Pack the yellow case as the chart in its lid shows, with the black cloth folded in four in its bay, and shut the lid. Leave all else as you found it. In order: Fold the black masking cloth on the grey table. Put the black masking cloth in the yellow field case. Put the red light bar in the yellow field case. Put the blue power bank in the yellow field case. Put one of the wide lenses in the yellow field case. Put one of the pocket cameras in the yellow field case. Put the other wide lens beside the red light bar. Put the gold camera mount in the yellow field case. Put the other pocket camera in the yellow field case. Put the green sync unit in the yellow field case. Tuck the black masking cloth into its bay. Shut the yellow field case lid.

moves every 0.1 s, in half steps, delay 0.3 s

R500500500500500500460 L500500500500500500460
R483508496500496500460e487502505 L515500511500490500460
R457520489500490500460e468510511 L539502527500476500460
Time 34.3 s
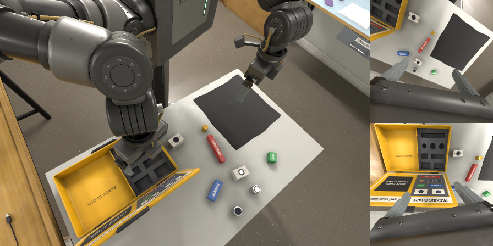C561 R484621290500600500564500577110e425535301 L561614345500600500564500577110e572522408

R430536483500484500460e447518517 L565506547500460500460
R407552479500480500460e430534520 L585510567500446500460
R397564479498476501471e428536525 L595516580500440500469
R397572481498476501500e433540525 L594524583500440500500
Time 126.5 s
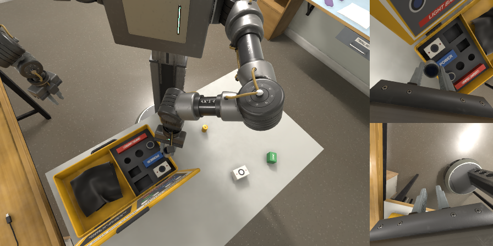C561 R373684371500600500540500592024e330587404 L493685314490596474404498527035e552589311

L413532514497512499500
L444554512
L473560509500504500500
L494552507
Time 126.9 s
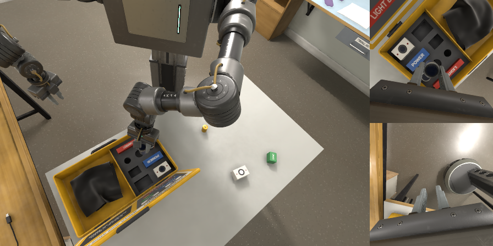C561 R373684371500600500540500592024e330587404 L468688318488596474408500539035e528591314

L503530503
L503510501
hold
hold
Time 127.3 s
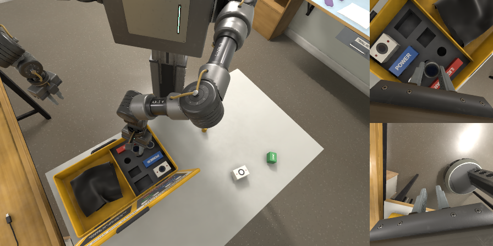C561 R373684371500600500540500592024e330587404 L463698319489596474409500541035e520601318

L504500498
L507504495
L507506495
L503508497
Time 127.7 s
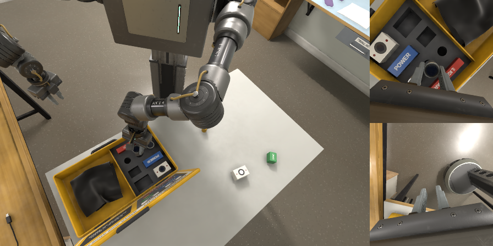C561 R373684372501600500540500592024e330587404 L463700320488596474409500541035e520602318

L502508499
L500510500
L500512500
L500512500
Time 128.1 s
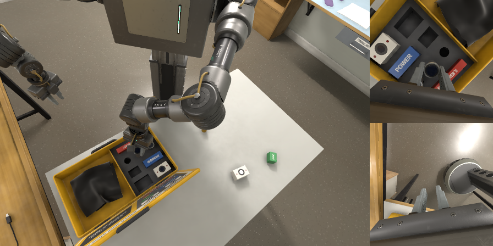C561 R373684371500600500540500592024e330587404 L464701319488596474409500541035e521602318

L501510502
L500500500
hold
hold
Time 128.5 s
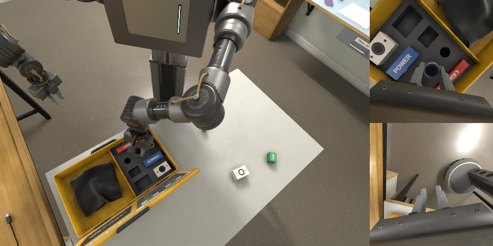C561 R373684372500600500540500592024e330587404 L464703319488596474409500541035e521604318

hold
hold
hold
L501498502
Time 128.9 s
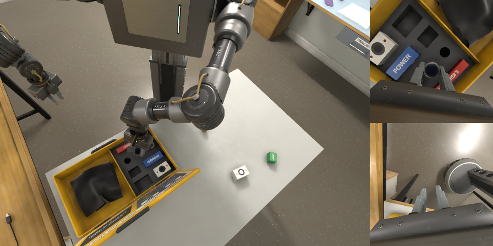C561 R373684371500600500540500592024e330587404 L464703319488596474409500541035e521604318

L501490502
L500482500
hold
hold
hold
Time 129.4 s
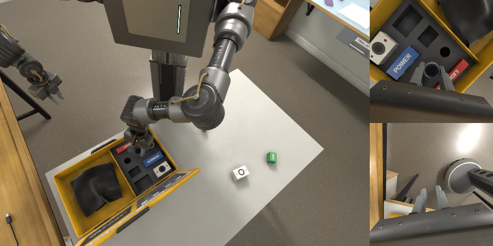C561 R373684371500600500540500592024e330587404 L464703319488596474409500541035e521604318

L500498500
hold
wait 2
L500498500494500502500
L500496500487500505500
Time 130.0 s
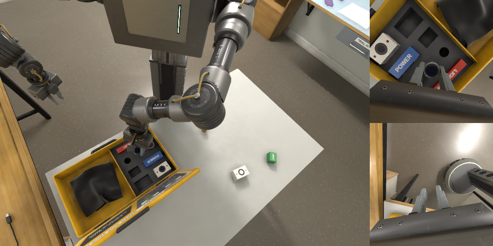C561 R373684371500600500540500592024e330587404 L464701319488596474409500541035e521603318

L499496503481500508500
L499494503479500511500
L499494503482500509500
L501496502487500505500
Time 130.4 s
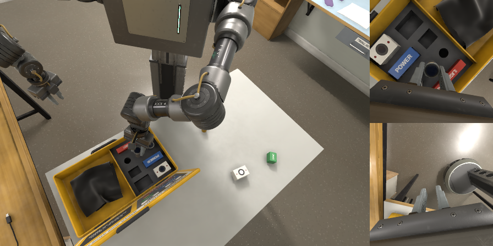C561 R373684371500600500540500592024e330587404 L464701319486594468409500541035e521603318

L500498500
L500498500498500501500
hold
hold
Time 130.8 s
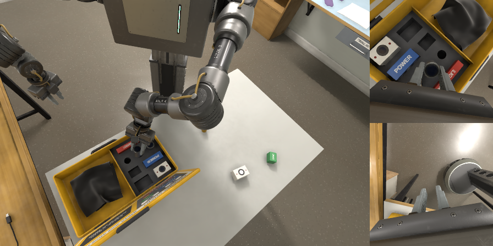C561 R373684371500600500540500592024e330587404 L463700319481588457409500541035e520604318

L502500499
hold
hold
hold
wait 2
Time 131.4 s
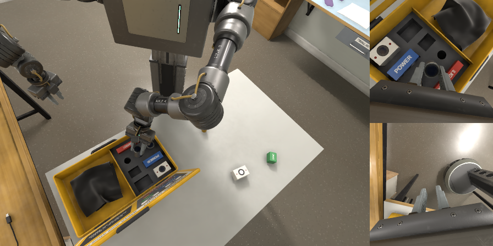C561 R373684371500600500540500592024e330587404 L463700319481588457409500541035e520604318

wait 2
L501502502504500498500
L502502504511500495500
L502502504519500492500
L503500503520500490500
L503500503516500491500
L502500504511500495500
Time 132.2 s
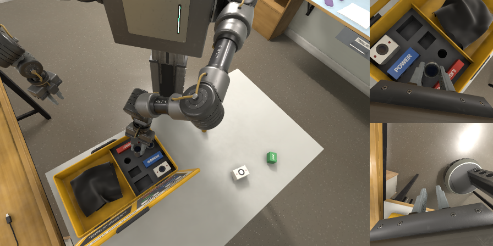C561 R373684371500600500540500592024e330587404 L464700319483591462409500541035e520604318

hold
L500500500502500499500
hold
hold
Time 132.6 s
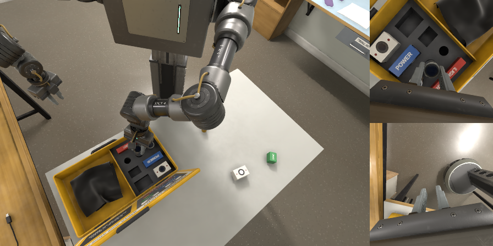C561 R373684371500600500540500592024e330587404 L464700320488595472409500541035e521603318

hold
L501502502
L501506502
L500510500
L500510500
L500510500
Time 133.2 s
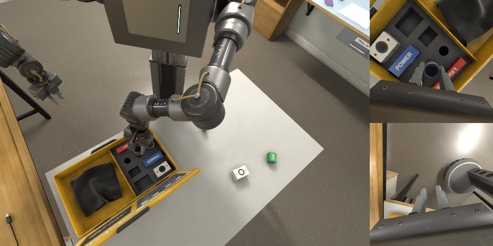C561 R373684371500600500540500592024e330587404 L464701320488595472409500541035e521603318

L500510500
L500510500
L500510500
L501512502
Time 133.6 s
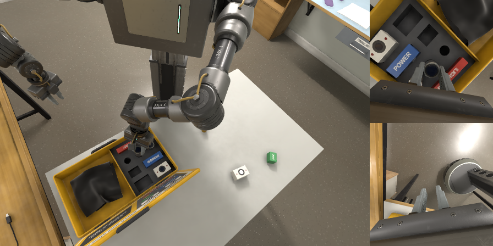C561 R373684371500600500540500592024e330587404 L464703320488595472409500541035e521605318

L501512502
L500510500
L500510500
L500510500
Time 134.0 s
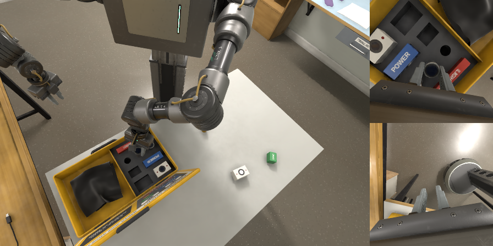C561 R373684371500600500540500592024e330587404 L464705320488595472409500541035e521607319

L502510499
L503510501
L500500500
hold
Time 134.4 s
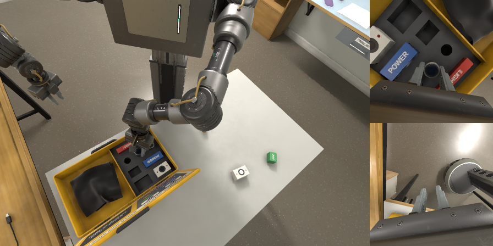C561 R373684371500600500540500592024e330587404 L464708320488595472409500541035e520608319

L500500500
hold
hold
hold
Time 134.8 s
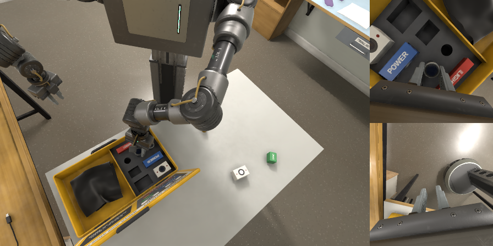C561 R373684372500600500540500592024e330587404 L464708320488595472409500541035e520609319

L500500500500500500511
hold
L500500500
hold
hold
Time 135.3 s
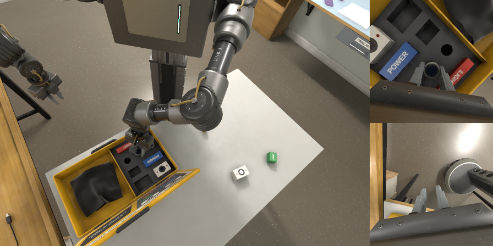C561 R373684372500600500540500592024e330587404 L464708320488595472409500541035e520609319

L503480501
L505452502502500499500
L526428511506498500500
L554420526512494497500
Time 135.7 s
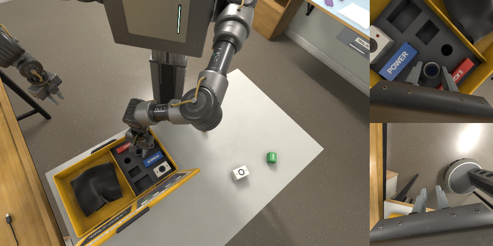C561 R373684371500600500540500592024e330587404 L464708320488595472409500541046e520609319

L585438539517492495500
L605472550522492495500
L615492555526490494500e591490485
L618500556527490493500e595492489
